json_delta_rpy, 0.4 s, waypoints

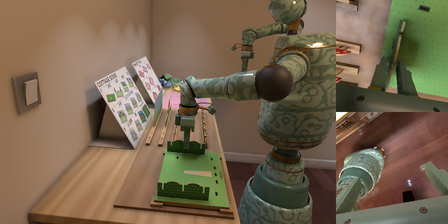R 283 -384 231, -1 0 -100, 0 -100 0, 110. L 380 430 61, 0 0 -100, -29 96 0, 17. Base. Camera 143 1210 461, 35 -88 -32, -92 -39 3

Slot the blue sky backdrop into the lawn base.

{"right": {"position": {"x": 0.1, "y": 0.0, "z": -0.1}}, "left": {"position": {"x": 0.6, "y": -1.3, "z": 6.2}}, "base": {"forward": 0.1, "left": -0.1, "turn_left": 0.0}}
